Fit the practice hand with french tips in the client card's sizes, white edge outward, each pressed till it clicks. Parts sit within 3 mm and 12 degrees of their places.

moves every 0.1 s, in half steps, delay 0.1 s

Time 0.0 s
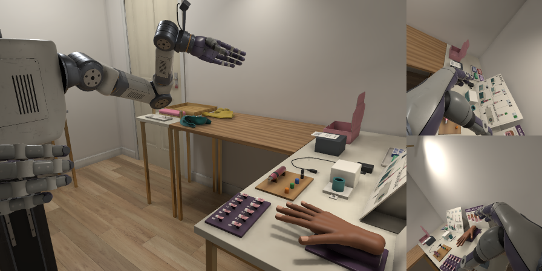C517 R447530328552526581585473454096t515488623i521606624m504606625r487607622l472604602e344579326 L525499469579534449447494415096t515512623i521394624m504394625r487393622l472396602e453539529

hold
B500500503
B501500510
B502500520
B503500530
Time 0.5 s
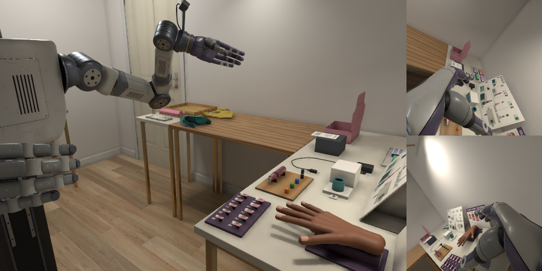C517 R449530329550526582586473456096t515488623i521606624m504606625r487607622l472604602e346579325 L524499472580534450449494414096t515512623i521394624m504394625r487393622l472396602e451539530

B504500539
B505499547
B506499555
B507500563
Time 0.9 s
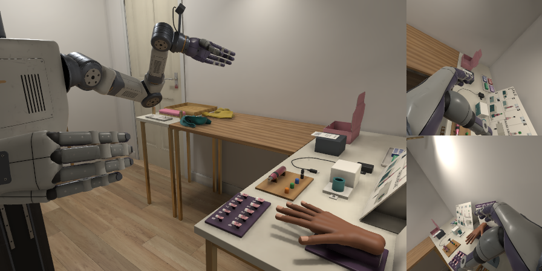C517 R463530340539526588591473468096t515488623i521606624m504606625r487607622l472604602e359579323 L519499492585534461460494408096t515512623i521394624m504394625r487393622l472396602e441539539

B508499568
B508497573
B508497575
B509498578
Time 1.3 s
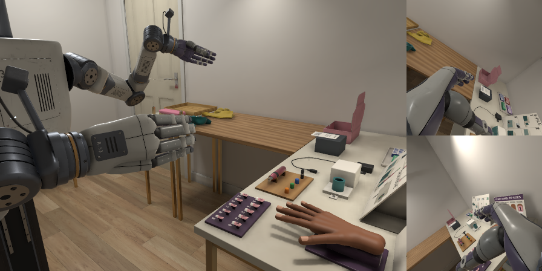C517 R482530362520526595596473488096t515488623i521606624m504606625r487607622l472604602e383579323 L505500522592534480481494402096t515512623i521394624m504394625r487393622l472396602e419539551

B509497580
B508495579
B507495577
B507496574
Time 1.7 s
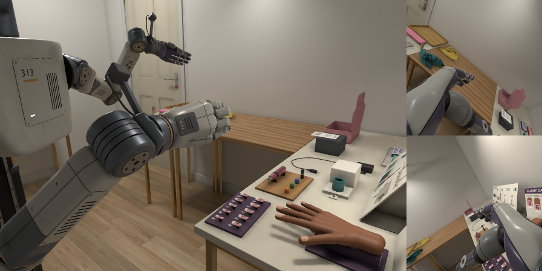C517 R497530390496526596596473511096t515488623i521606624m504606625r487607622l472604602e411579329 L480500551594534502505494400096t515512623i521394624m504394625r487393622l472396602e390539558

B506496570
B505495565
B505495559
B504496551
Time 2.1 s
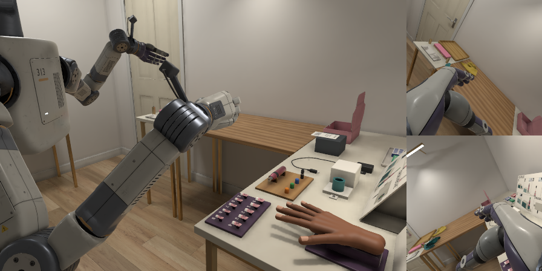C517 R503530417476526593591473531096t515488623i521606624m504606625r487607622l472604602e433579339 L454500570591534522526494404096t515512623i521394624m504394625r487393622l472396602e363539558

B503497543
B502497535
B501498525
B501499515
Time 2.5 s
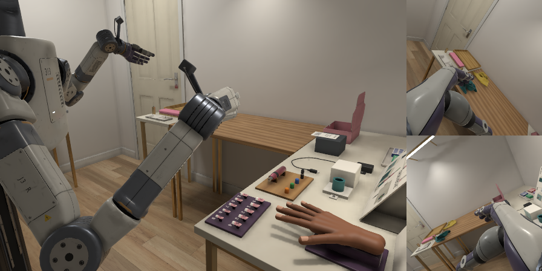C517 R504530432465526590587473542096t515488623i521606624m504606625r487607622l472604602e445579347 L436500578588534533537494407096t515512623i521394624m504394625r487393622l472396602e346539555

hold
hold
hold
hold
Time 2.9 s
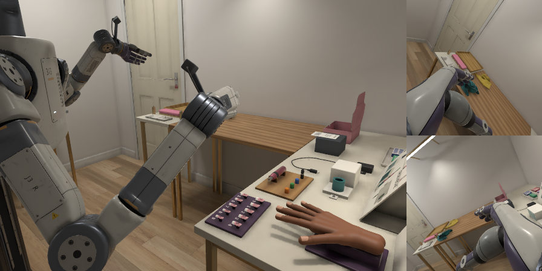C517 R504530434463526589586473543096t515488623i521606624m504606625r487607622l472604602e447579349 L434499579587534535539494408096t515512623i521394624m504394625r487393622l472396602e343539554

hold
E497501
E482504
E455509
E422516
E391523
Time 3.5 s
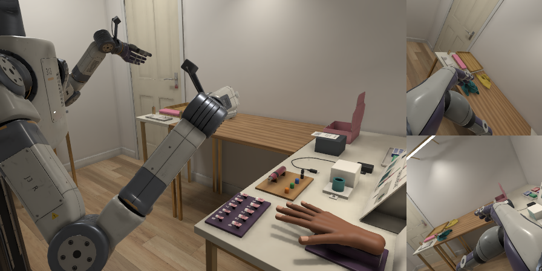C517 R504530434463526589586473543096t515488623i521606624m504606625r487607622l472604602e447579349 L433499579587534535539494408096t515512623i521394624m504394625r487393622l472396602e343539554

E368528
E356531
E357530
E370527
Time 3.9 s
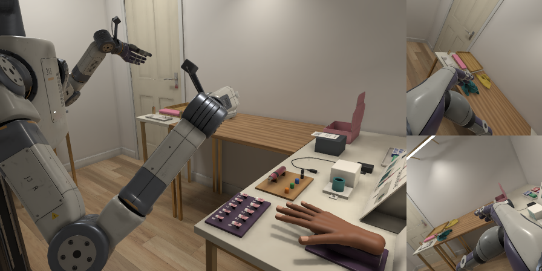C517 R504530434463526589586473543096t515488623i521606624m504606625r487607622l472604602e447579349 L433499579587534535539494408096t515512623i521394624m504394625r487393622l472396602e343539554

E394522
E427516
hold
hold
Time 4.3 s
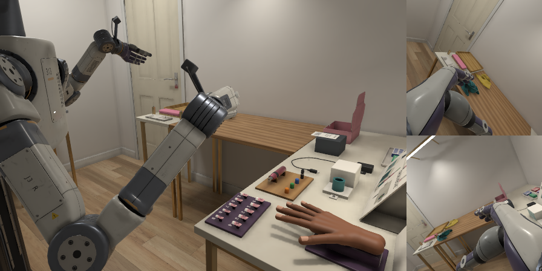C517 R504530434463526589586473543096t515488623i521606624m504606625r487607622l472604602e447579349 L433499579587534535539494408096t515512623i521394624m504394625r487393622l472396602e343539554

hold
hold
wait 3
Rm500499500
Ri498500500m500488501r500494501l500499500
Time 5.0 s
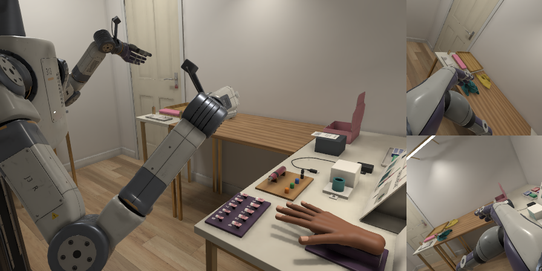C517 R504530434463526589586473543096t515488623i521606624m504606625r487607622l472604602e447579349 L433499579587534535539494408096t515512623i521394624m504394625r487393622l472396602e343539554

Ri496500500m500457488r500467498l502482507
Ri495500500m502443464r502439474l505451500
Rm502458455r502447453l507439474
Ri498500500m502482467r504472453l505458452
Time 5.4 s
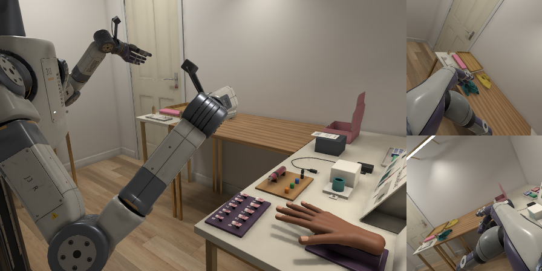C517 R504530434463526589586473543076t515488623i517605624m505552600r487554607l474566607e447579349 L433499579587534535539494408096t515512623i521394624m504394625r487393622l472396602e343539554

Rl503486463
Rm500498493r500499492l500500482
Rm500500496r500500498l500501496
R500498498506500506500t500510501i500490501r500501496l501501497
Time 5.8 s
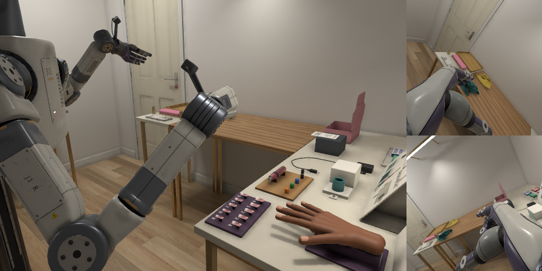C517 R504530434463526589586473543072t515488623i515605624m506543576r490539570l478538562e447579349 L433499579587534535539494408096t515512623i521394624m504394625r487393622l472396602e343539554

R500494494516500516500t500512501i500489501
R500490490526502526500t500514501i500486501
R498490488530502532500t500512500i500487500
R498492488534500536500t500513500i500487500
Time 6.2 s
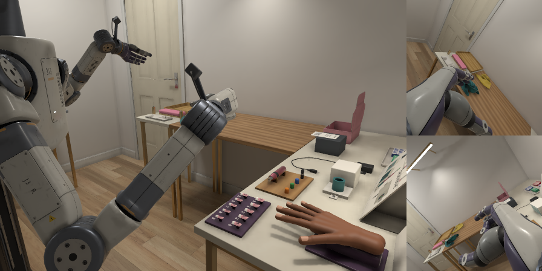C517 R504528432462510592589479540050t515502624i515591625m506543575r490540566l479539560e445582350 L433499579587534535539494408096t515512623i521394624m504394625r487393622l472396602e343539554

R498494488536498538500t500512500i500488500
R500498490536498538500t500511500i500488500
R500500490534498538500t500510500i500488500
R500504492532498538500t500509500i500493500
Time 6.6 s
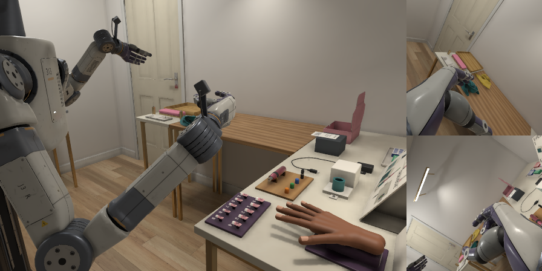C517 R504526430463478590593494537027t515517625i515574625m506543575r490540566l479539560e437587355 L433499579587534535539494408096t515512623i521394624m504394625r487393622l472396602e343539554

R498506492534496540500t500509500i500495500e458520518
R498510492534496540500t500501499i500496499e458516508
R498512494534494538500t501512497i502484496m500500498r500500498l500500498e460510494
R498514494534494538500t500504499i500496499m500500499r500500499l500500499e462508492
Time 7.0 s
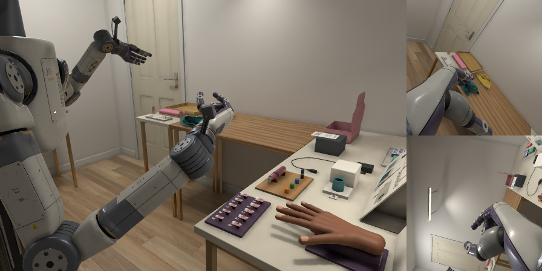C517 R504526428471448581591511540015t515525624i516567625m506543574r490540566l479539560e428591358 L433499579587534535539494408096t515512623i521394624m504394625r487393622l472396602e343539554

R498516494532494540500t501516496i501488496m500500498r500500498l500500499e464508488
R498516494532494540500t500499501i499503501m500500501r500500501l500500501e464508492
R498516496532494538500t501508498i501493498m500500499r500500499l500500499e466506492
R500520496534494538500t499491503i498510503m500500502r500500501l500500501e466506496
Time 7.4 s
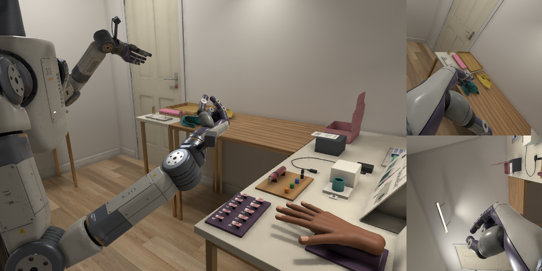C517 R504528426485425565584525548001t516535622i516558623m506543573r490540565l479539559e421592356 L433499579587534535539494408096t515512623i521394624m504394625r487393622l472396602e343539554

R498522498534494540500t499492502m500500501e466506496
R498524498532492540500e466506500
R498524498532492538500e464506510
R498524498532494538500e460506520
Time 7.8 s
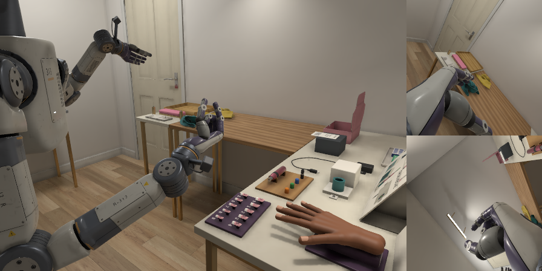C517 R505532425506411546573535559012t515528624i515566625m506543574r490540566l478539559e414594356 L433499579587534535539494408096t515512623i521394624m504394625r487393622l472396602e343539554

R498524498532494540500i500501500
R498526498534492540500
R498528498534494538500
R498528498532494538500
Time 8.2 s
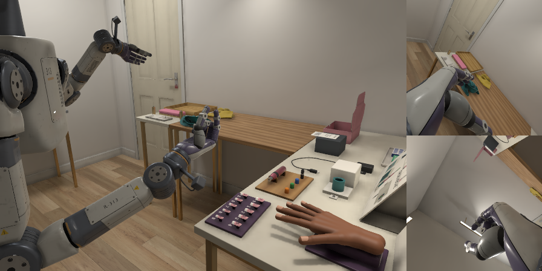C517 R506537424529408525559538571013t515527624i515566625m506543574r490540566l478539559e406595359 L433499579587534535539494408096t515512623i521394624m504394625r487393622l472396602e343539554

R498528500532494540500
R500530500532494540500
R500530500534496540500
R500532500534496538500
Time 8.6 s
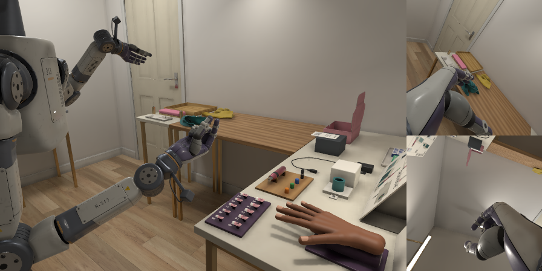C517 R506543423554416507546536581013t515527624i515567625m506543574r490540566l478539559e398595363 L433499579587534535539494408096t515512623i521394624m504394625r487393622l472396602e343539554

R500532500532496538500
R500532500532498538500
R500532500532498540500
R502532500532498540500
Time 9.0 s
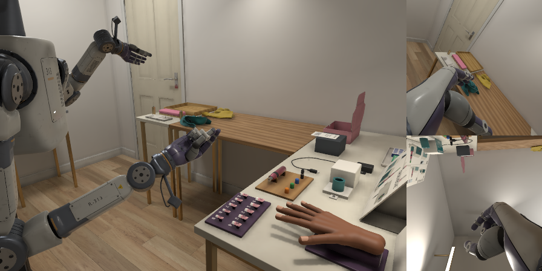C517 R507551422575434490535527590013t515527624i515567625m506543574r490540566l478539559e392595367 L433499579587534535539494408096t515512623i521394624m504394625r487393622l472396602e343539554

R504534500532500540500
R504536502532502540500
R504536502532502540500e496500514
R504536502532504540500e506502504
